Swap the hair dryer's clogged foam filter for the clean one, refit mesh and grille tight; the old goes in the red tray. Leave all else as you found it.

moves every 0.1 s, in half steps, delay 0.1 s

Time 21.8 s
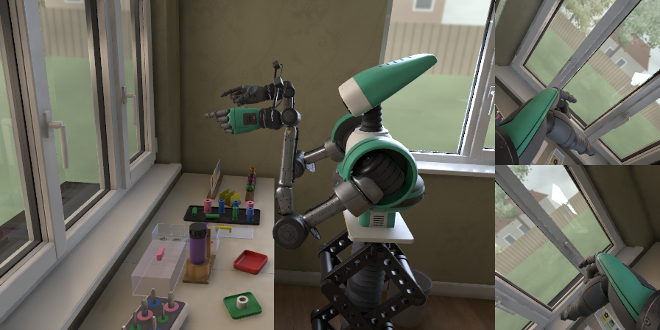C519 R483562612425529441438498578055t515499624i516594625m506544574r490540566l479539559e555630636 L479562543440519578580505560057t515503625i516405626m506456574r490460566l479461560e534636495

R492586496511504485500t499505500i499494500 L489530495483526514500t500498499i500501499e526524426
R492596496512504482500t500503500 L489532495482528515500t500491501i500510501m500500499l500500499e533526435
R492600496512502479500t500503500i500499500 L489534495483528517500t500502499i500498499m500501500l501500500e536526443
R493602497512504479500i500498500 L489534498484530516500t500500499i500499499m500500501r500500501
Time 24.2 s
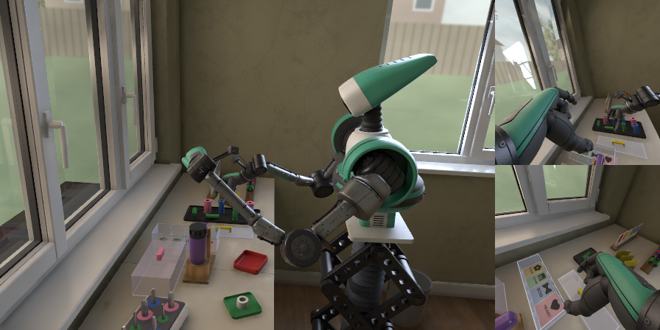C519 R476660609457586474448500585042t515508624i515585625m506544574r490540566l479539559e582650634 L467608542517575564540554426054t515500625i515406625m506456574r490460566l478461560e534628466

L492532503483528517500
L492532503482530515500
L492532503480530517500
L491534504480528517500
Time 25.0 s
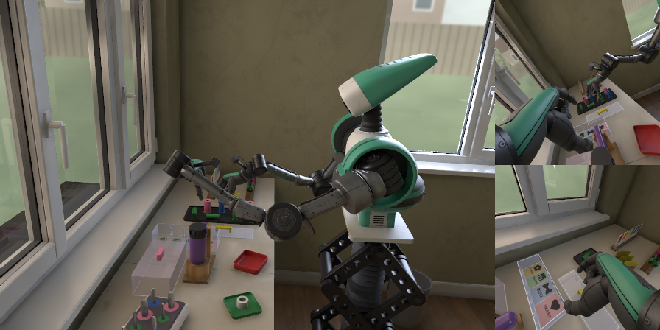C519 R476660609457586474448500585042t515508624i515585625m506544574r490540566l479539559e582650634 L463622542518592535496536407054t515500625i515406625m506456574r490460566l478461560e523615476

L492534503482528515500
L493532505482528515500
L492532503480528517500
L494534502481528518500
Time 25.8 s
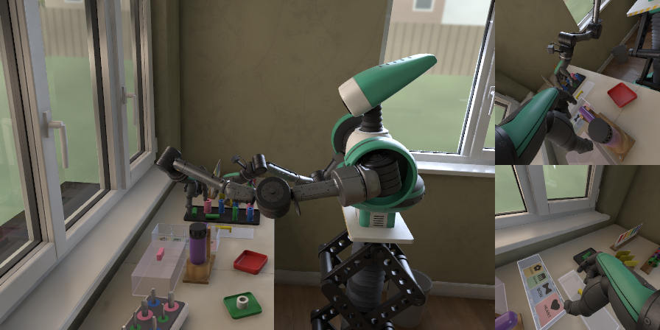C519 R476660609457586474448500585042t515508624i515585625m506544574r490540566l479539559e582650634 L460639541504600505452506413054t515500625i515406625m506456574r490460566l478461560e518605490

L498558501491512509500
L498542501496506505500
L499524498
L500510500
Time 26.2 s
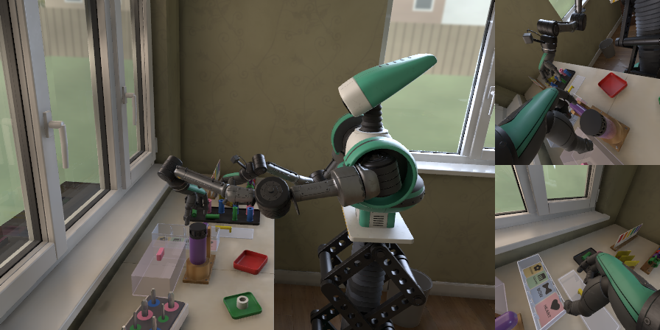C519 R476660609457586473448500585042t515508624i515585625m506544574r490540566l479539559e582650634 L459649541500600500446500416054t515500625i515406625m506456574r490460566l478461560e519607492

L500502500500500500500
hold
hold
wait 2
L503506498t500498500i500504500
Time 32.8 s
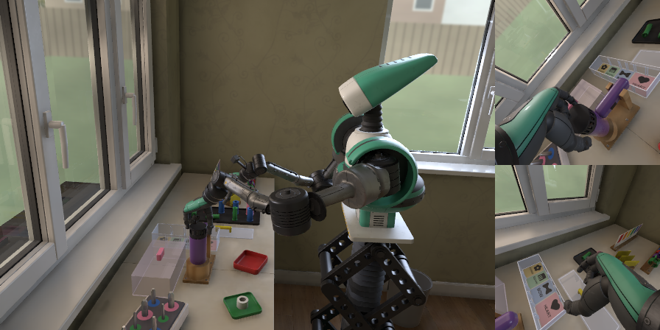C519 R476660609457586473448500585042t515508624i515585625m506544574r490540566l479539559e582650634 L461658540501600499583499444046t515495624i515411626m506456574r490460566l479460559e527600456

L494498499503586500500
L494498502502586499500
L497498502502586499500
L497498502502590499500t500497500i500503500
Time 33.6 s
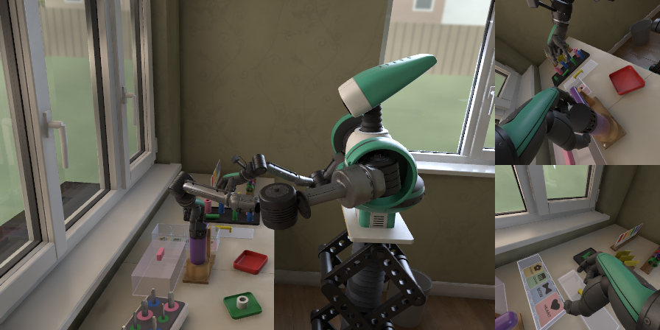C519 R476660609457586474448500585042t515508624i515585625m506544574r490540566l479539559e582650634 L460658540500600500464500407038t515489624i515416626m506456574r490460566l479460559e519604478

L503498500500546500500t503461490i504539490
L500498500500508500500t503462489i505537489m500500497r500500497
L499498498498468501500i504537489m500500497r500500497l501499498
L499498496498434501500t502467491i502533491m500500497l501499498e518506407
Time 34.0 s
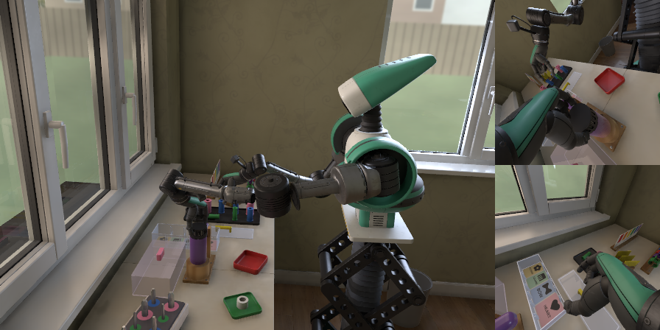C519 R476660609457586473448500585042t515508624i515585625m506544574r490540566l479539559e582650634 L460658540500600500455500411032t514485624i517420626m506456570r490460562l479460556e518603482

L501498494500408500500t503473494i501528494m500500497r500500497l501499498
L502498496500396500500t503479496i503521496m500500497r500500497l500500498
L502498499501398502500t502485498i502516498m500500497l500500498e533484411
L502498499501408502500t501489499i500512499m500500497r500499497l500500498
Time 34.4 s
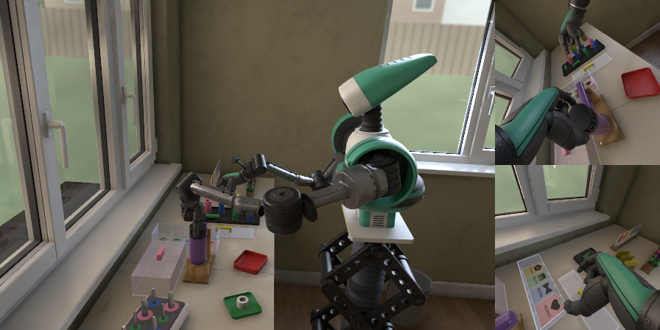C519 R476660609457586473448500585042t515508624i515585625m506544574r490540566l479539559e582650634 L460658539500600499530499405033t515486625i515420625m506456566r490460558l479459553e524603461

L503498500503414500500t501493499i500507499m500500497l500499498
L503498500502416499500m500499498l500499499
L503498500500418500500t502488499i501511499r499498500
L503498500500414500500t502481497i501517498
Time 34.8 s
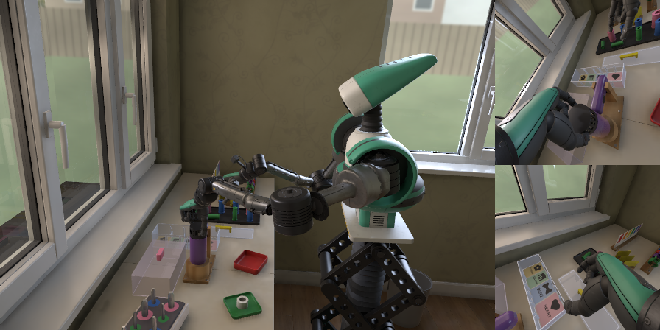C519 R476660609457586473448500585042t515508624i515585625m506544574r490540566l479539559e582650634 L461658539500600500579500439034t515486624i515419625m506455563r490458557l478459551e527598455

L502498503500406500500t503477496i502521497r499498500
L502498503500398500500r500499499
L502498503497390500500
L502498503497386500500t503479497i501520497
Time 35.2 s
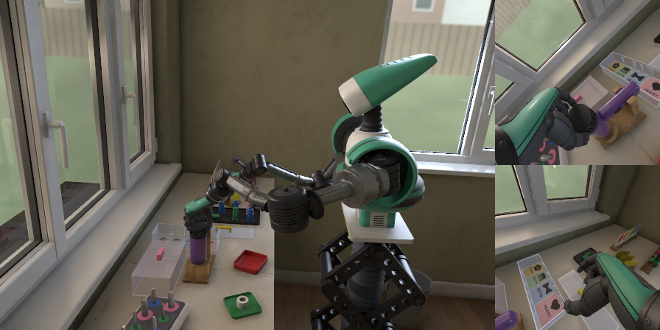C519 R476660609457586474448500585042t515508624i515585625m506544574r490540566l479539559e582650634 L461658539500600501600500509033t514486624i515420625m506455563r490457556l478458551e523601462

L501498504497384500500t503480497i501519497e469514598
L501498504499384498500t503481497i501518497m500500499
L502498503499384498500
L503498505499388498500t502489499i501511499e489510610
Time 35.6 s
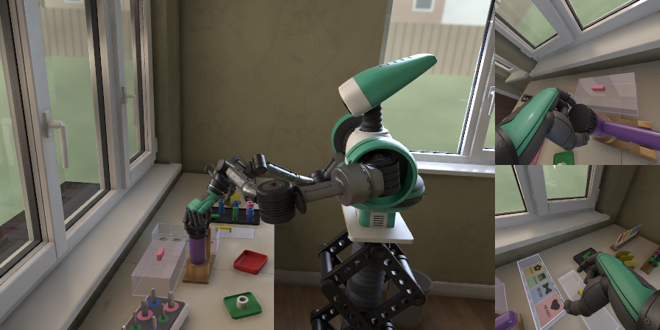C519 R476660609457586474448500585042t515508624i515585625m506544574r490540566l479539559e582650634 L461657540499600502568499573033t514486624i514420625m506455563r490457556l478458551e519605482

L505498504496402498500t500498500i500502500m500500501e492486601
L504498502496428498500t500501500i500499500m500500501e495472577
L503498500499462498500t500502500i500499500
L503498500t500502500i500499500
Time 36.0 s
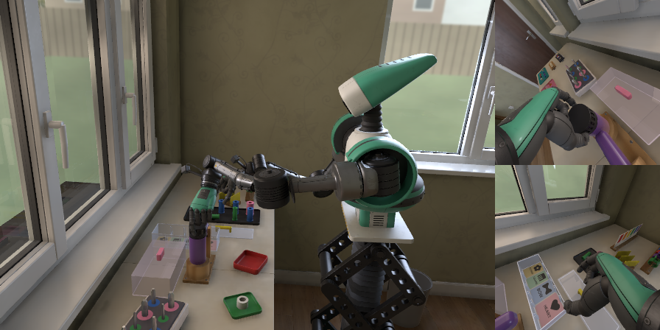C519 R476660609457586473448500585042t515508624i515585625m506544574r490540566l479539559e582650634 L461657540499600500523500597036t514488624i514417625m506455563r490457556l478458551e518601498

Lt500502500i500498500
L502500499499512498500t501507500i501493500m500501503r500501502l500501502
L500500500500540500500m500501507r500503504l501503503
L499500498500570500500i500496500m500502507r500502506l500502505e496486432
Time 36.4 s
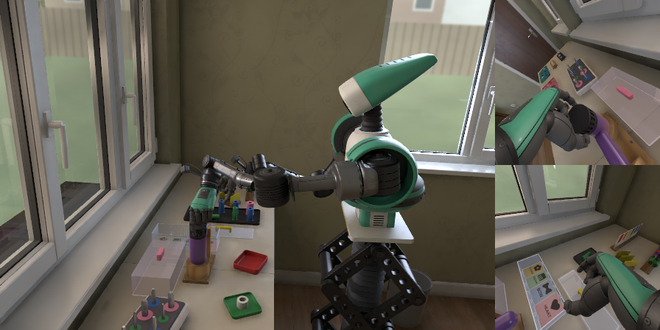C519 R476660609457586473448500585042t515508624i515585625m506544574r490540566l479539559e582650634 L461657540499600500540500592045t514494624i515411625m506456568r490459559l479461554e517601495

L499500496500594500500m500500506r500501504l500500504
L501500494502608499500i500501500m500500504l500500503
L500498497502614499500m500499503r500500502
L500498500500614500500m500500502r500500502l500500502
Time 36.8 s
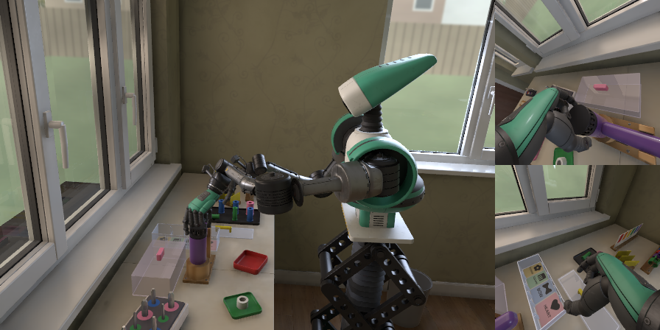C519 R476660609457586473448500585042t515508624i515585625m506544574r490540566l479539559e582650634 L461657540500600500589500546046t515495624i515411625m506457573r490459563l478461557e519598474

L500500500500614500500r500500502l501500502
L499500498502612499500r500500502e533488418
L498498497503608500500r500500502
L496496498503602500500l500500501
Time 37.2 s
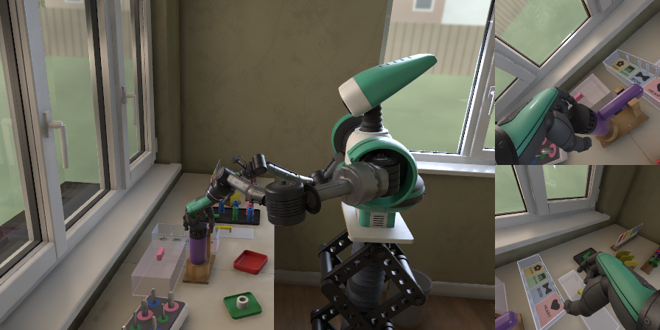C519 R476660609457586473448500585042t515508624i515585625m506544574r490540566l479539559e582650634 L461658540501600499594499467046t515495624i515411625m506457574r490460565l479461559e525596458

L496500498502592499500
L493498500503584500500
L494498502503580500500
L496500501502582499500
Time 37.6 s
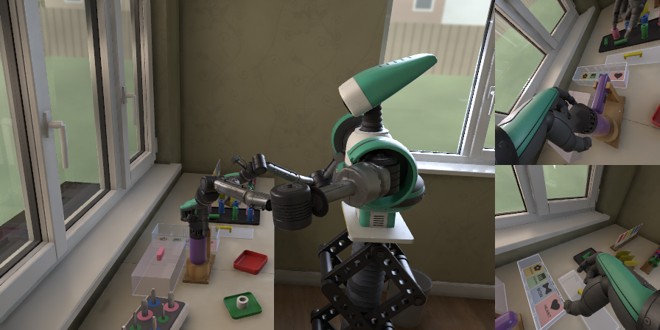C519 R476660609457586473448500585042t515508624i515585625m506544574r490540566l479539559e582650634 L460657540500600499550499413046t515495624i515411625m506457574r490459566l479461560e526597456

L498500501502584499500
L500500503502592499500e475520559
L500498503500604500500
L500498503501604502500t500495500i500506500
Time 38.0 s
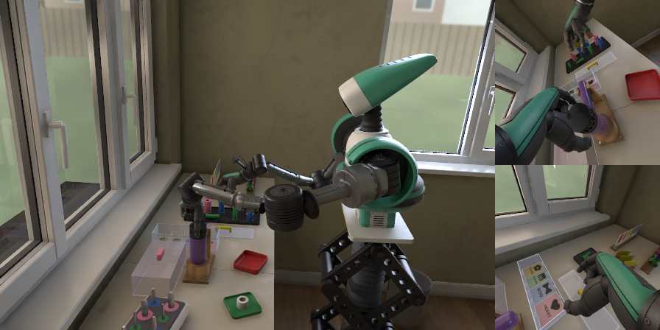C519 R476660609457586474448500585042t515508624i515585625m506544574r490540566l479539559e582650634 L460657539500600499492499400046t515495624i515412625m506457574r490459566l479461560e521601468

L501500504502594499500t500489500i500511500
L502500503500566500500t501491500r500500499l500500499
L504498502498532501500t502478498i502521498m500500497r500500497l501500497
Lt503467493i504532492
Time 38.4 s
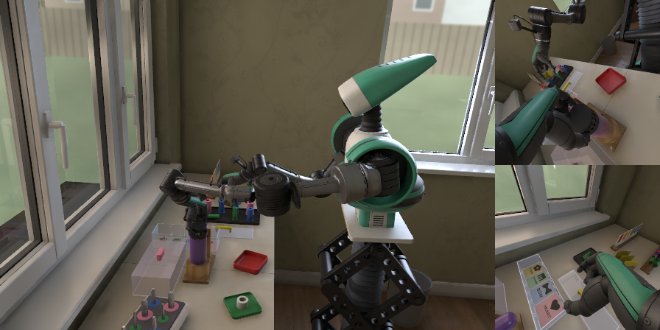C519 R476660609457586473448500585042t515508624i515585625m506544574r490540566l479539559e582650634 L460658541500600500446500416033t515487625i515421625m506457572r490459564l479461558e517601486

Lt502464491i504535490m500500497r500500497
Lt502463490i504536489m500500497r500500497l501500497
Lt502468492i504532492m500500497
L499498498500494500500t502475495i505525495m500500497r500500497
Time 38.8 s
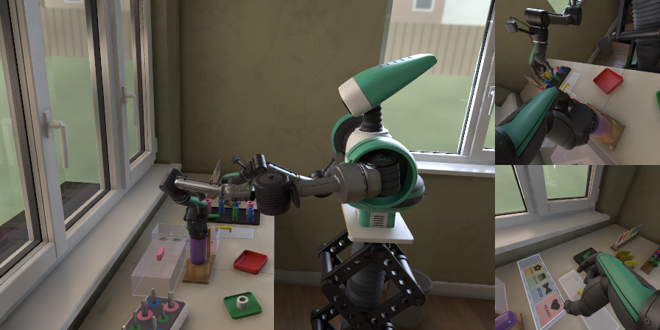C519 R476660609457586473448500585042t515508624i515585625m506544574r490540566l479539559e582650634 L460658540500600500446500416031t515485625i513421625m506456569r490460561l479461555e517601486

L499498498500468500500t501483497i503519497m500500497r500500497l500500498e506500452
L499500498500438500500t501488498i502514498m500500497l500500498
L501500494500410500500t501491499i500510499m500500497r500499497l500500498
L502498496500396500500t501493499i501508499m500500497l500499498e534490388
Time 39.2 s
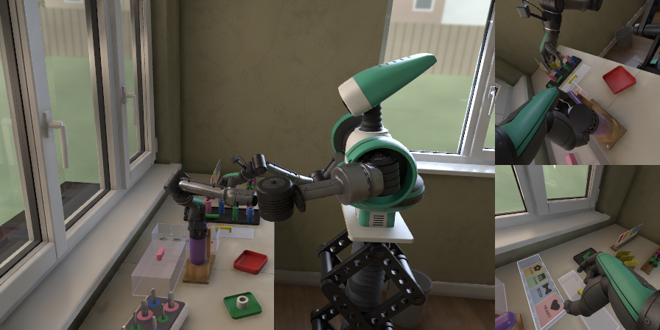C519 R476660609457586473448500585042t515508624i515585625m506544574r490540566l479539559e582650634 L460658540500600499493499400033t514486624i515420625m506456565r490459558l479461553e520602471

L503498498501398502500m500499498l500499499
L503498498501406502500t502489499i501512499r499498499
L503498500503414500500t502484498i501517498l500499500
L503498500502416499500t503481497i502519497
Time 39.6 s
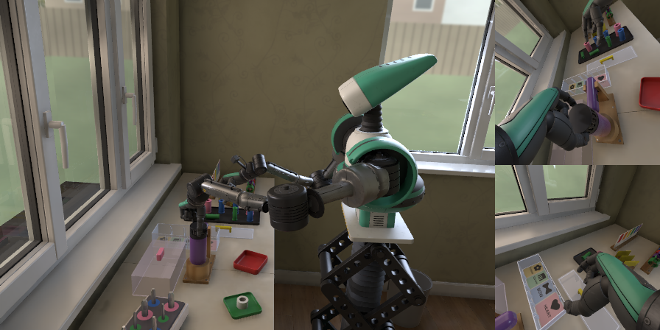C519 R476660609457586473448500585042t515508624i515585625m506544574r490540566l479539559e582650634 L460658539501600500556499417033t514487624i515421625m506456563r490458556l478459552e526597457

L506498501500418500500i502518497l500499499
L506500501498414501500t503483498i502516498m500499499
L504498502498408501500t503484498i501515498
L503498505500400500500t503485498i501514498
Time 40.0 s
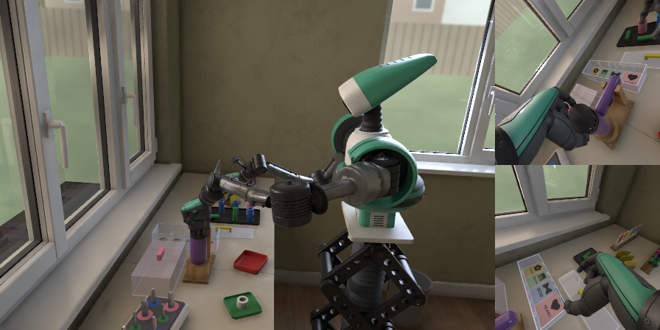C519 R476660609457586474448500585042t515508624i515585625m506544574r490540566l479539559e582650634 L461657539501600500595499468034t514487624i515421625m506455563r490457556l478459551e525595457

L502498506500392500500
L502498506498386501500t503486499e467510582
L503498508497384500500i501513499
L503498508497384500500
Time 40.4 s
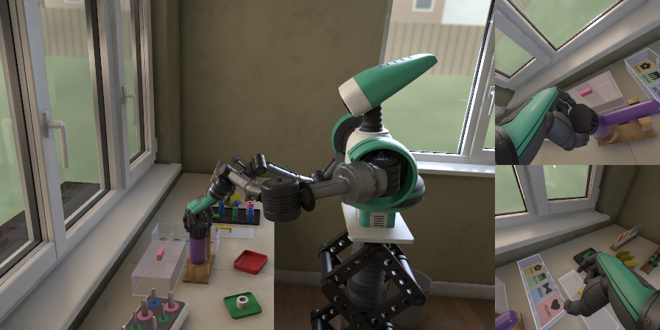C519 R476660609457586474448500585042t515508624i515585625m506544574r490540566l479539559e582650634 L461657539500600501588499547034t513486624i514420625m506455562r490457556l478459551e520597471

L503498508497384500500e481516611
L502498506497390500500t502491499i501509499e488512608
L502498506499404498500t501499500i501503500
L503500505499424498500t500501500i501500500e502504577
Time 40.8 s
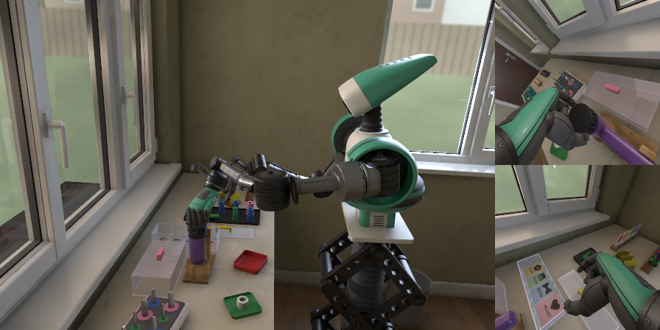C519 R476660609457586474448500585042t515508624i515585625m506544574r490540566l479539559e582650634 L461657540500600501533499594035t513486624i514419625m506455562r490457556l478459551e517601492

L504500502499458498500t500502500i500499500
Lt500503500i500499500
L501500502500498500500t500503500i499498500
L500498500500510500500t501507500i500494500m500501503r500501502l500501501
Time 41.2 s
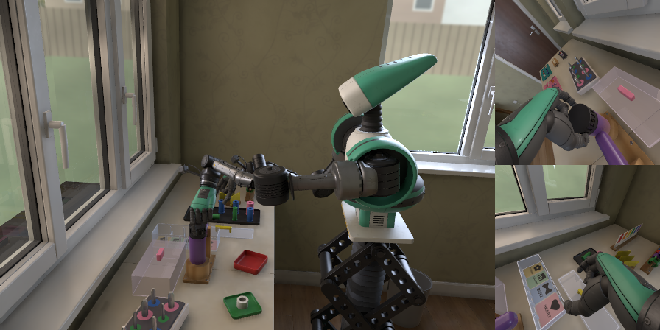C519 R476660609457586473448500585042t515508624i515585625m506544574r490540566l479539559e582650634 L461657540500600500522500598039t513490624i514416625m506455563r490457556l478459551e517600498

L500498500500538500500i500493500m500501506r500502504l501503503e496484463
L499500498500568500500i501496500r500501503l501502505
L500500497500592500500t501502500m500500506r500503504
L500500497502608499500m500500505r500501505l500500502
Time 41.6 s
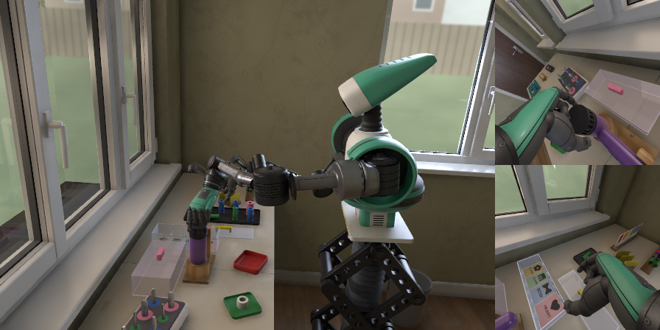C519 R476660609457586473448500585042t515508624i515585625m506544574r490540566l479539559e582650634 L461657540500600500561500579046t514495624i515411626m506456569r490459560l479461555e517598486

L500500497502614499500m500501505l500499503
L500500497500614500500r500499504l500500504
L499500498501614502500r500500502l500500503e529486406
L499498498503612500500m500500501
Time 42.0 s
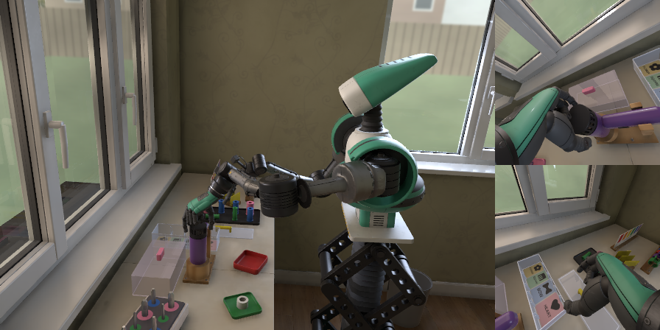C519 R476660609457586473448500585042t515508624i515585625m506544574r490540566l479539559e582650634 L461657540500600499600500508046t515495624i515411626m506457574r490460566l478461559e521595465

L499498498502606499500
L498500497502598499500l501500500
L496500498502590499500e513494476
L494498499503582500500
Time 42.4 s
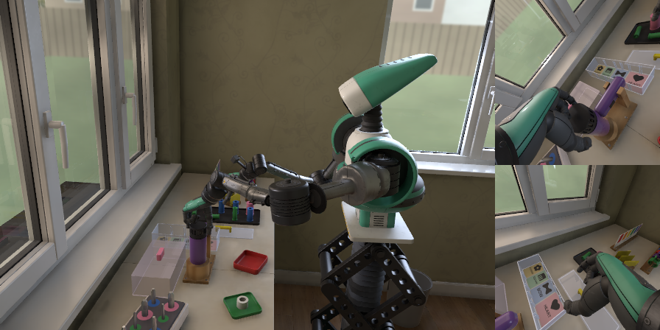C519 R476660609457586473448500585042t515508624i515585625m506544574r490540566l479539559e582650634 L461657539501600499575499433046t515495624i515411626m506457574r490460566l479461559e526594456

L493498500503578500500
L496500501502580499500
L497500502502584499500
L500498503503590500500t500497500i500503500
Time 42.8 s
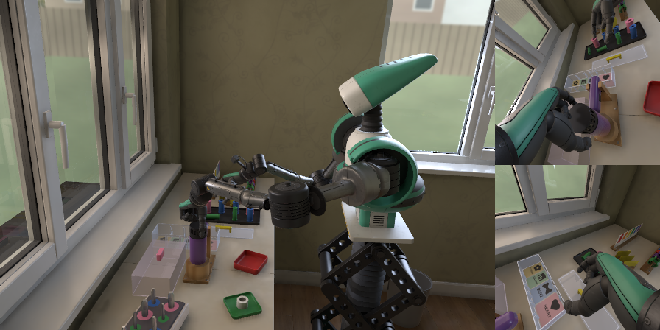C519 R476660609457586474448500585042t515508624i515585625m506544574r490540566l479539559e582650634 L460657540501600499533499405046t515495624i515411626m506457574r490460566l479461559e525598459

L500500503501600502500t500491500i500509500
L500500503500606500500t500498500i500502500
L501500504500596500500t501487499i501513499m500500498r500499499l500500499
L502498503500576500500t502474496i503525496m500500497r500500497l500500497
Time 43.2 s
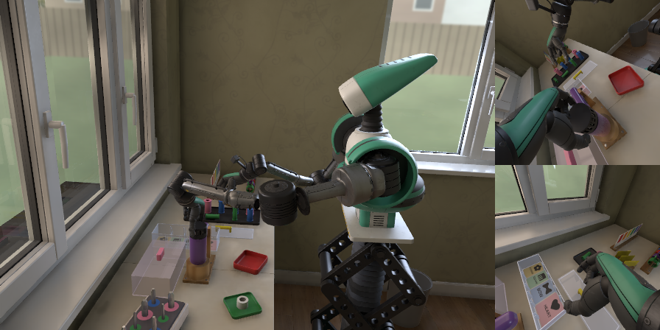C519 R476660609457586474448500585042t515508624i515585625m506544574r490540566l479539559e582650634 L460657540500600500463500407037t515489624i515417625m506456574r490460566l479461559e519602478

L503498500500542500500t503460490i504539489m500500497r500500497l501500497
L500498497498504501500t502467492i504533492m500500497r500500497
L499498496498464501500t502465491i504534491m500500497r500500497l501499498
L499498496498432501500t503470493i505530493m500500497l500500498e518502404
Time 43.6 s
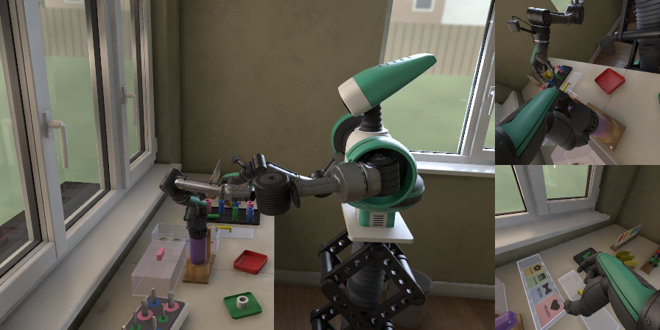C519 R476660609457586473448500585042t515508624i515585625m506544574r490540566l479539559e582650634 L460657540500600500456500410032t514485624i515420625m506456570r490460562l479461556e518602481

L499498496500406500500t502475495i502525495m500500497r500500497l500500498
L502498496500394500500t502481497i502520497m500500497r500499497l500500498e535486390
L502498496500398500500t502486498i501515498m500500497l500499498
L502498499501408502500t501490499i501511499m500500497r500499498l500499498
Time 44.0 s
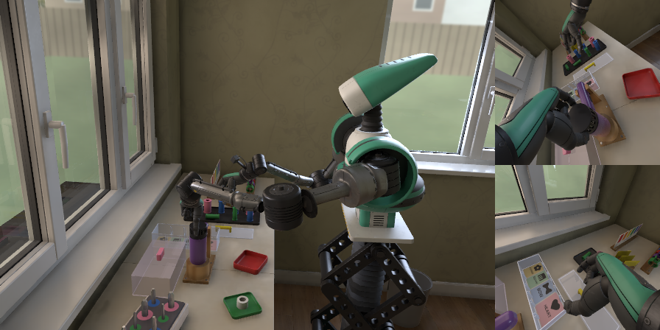C519 R476660609457586473448500585042t515508624i515585625m506544574r490540566l479539559e582650634 L460657540501600499524498403033t515486624i515420625m506456566r490460559l479460553e524599461

L502498499501414502500t501492499i500509499r500499498
L504498499501416502500t501491499i501510499m500499498l500499499
L506500501500418500500t501486498i501514498r500499499
L504500502500414500500t502482497i502519497r499499499l500499499
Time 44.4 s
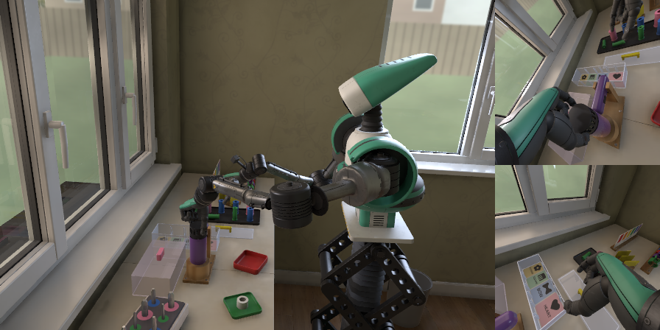C519 R476660609457586473448500585042t515508624i515585625m506544574r490540566l479539559e582650634 L461657539501600500580499440034t514487624i515420625m506455563r490458557l478459552e526595455

L502498503500406500500t503480497i502520497
L502498503500396500500r500499499
L502498503500390500500e470508565
L502498503500386500500t503481497i501519497
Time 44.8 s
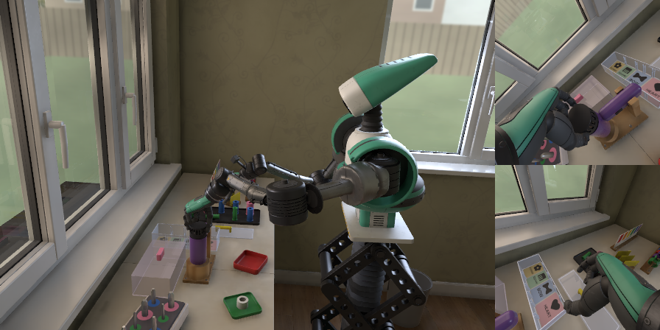C519 R476660609457586474448500585042t515508624i515585625m506544574r490540566l479539559e582650634 L461657539500600501599500511034t514486624i515420625m506455563r490457556l478458551e523596463

L502498506497384500500e469510598
L502498506497384500500
L502498506499384498500t503482498i502517498
L503500505499390498500e491516606
